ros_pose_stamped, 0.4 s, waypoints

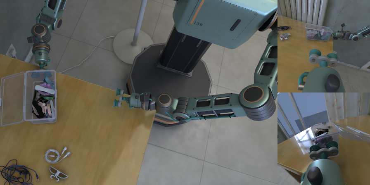R 456 -591 47, 92 38 -8, 38 -92 1, 0. L 462 -278 87, 11 -97 -22, -99 -11 0, 40. Camera 828 -226 1075, -39 3 -92, -27 95 14
right_pose: {position: {x: 0.4564, y: -0.5906, z: 0.0475}, orientation: {x: -0.720, y: -0.148, z: -0.666, w: 0.129}}
right_gripper: {position: 0.0000}
left_pose: {position: {x: 0.4617, y: -0.2778, z: 0.0871}, orientation: {x: 0.580, y: -0.522, z: 0.466, w: 0.416}}
left_gripper: {position: 0.0400}

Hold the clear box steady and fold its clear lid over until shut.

right_pose: {position: {x: 0.4485, y: -0.4677, z: 0.0448}, orientation: {x: -0.729, y: -0.082, z: -0.676, w: 0.068}}
left_pose: {position: {x: 0.4616, y: -0.2776, z: 0.0872}, orientation: {x: 0.580, y: -0.522, z: 0.466, w: 0.416}}
